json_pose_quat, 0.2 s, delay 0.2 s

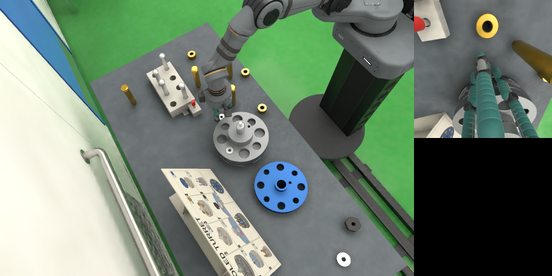R 627 -96 31, -1 0 -100, -82 -57 1, 41. Base. Camera 877 463 1122, -12 -42 -90, -86 49 -11
{"arm": {"position": [0.627, -0.096, 0.031], "rotation": [0.002, 0.887, -0.462, -0.003], "gripper": 0.041}, "base": [0.000, 0.000, 0.000]}

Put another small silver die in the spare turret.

{"arm": {"rotation": [0.000, 0.887, -0.462, 0.002], "gripper": 0.020}}
